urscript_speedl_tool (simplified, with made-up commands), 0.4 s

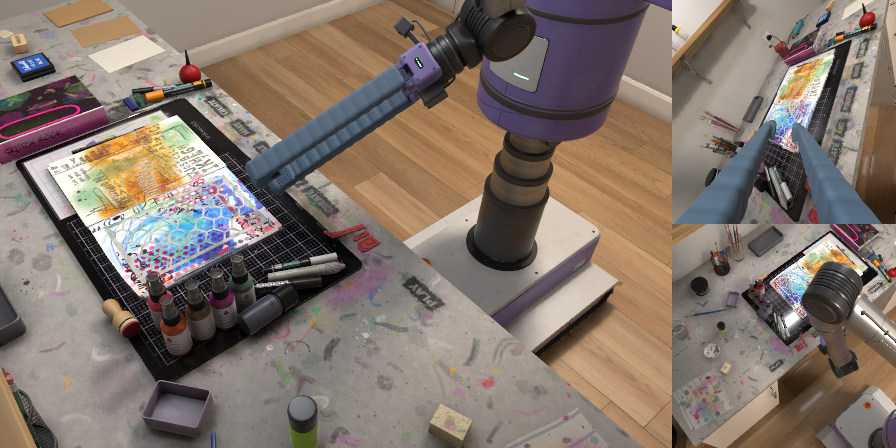R -101 644 765, -82 54 -19, 33 72 61, 42. Camera 1506, 0 70 71, 100 0 0

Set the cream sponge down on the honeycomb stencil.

speedl(in_tool([-0.163, -0.093, -0.077, 0.24, -0.15, -0.66]), a=5)
rq_move(184)
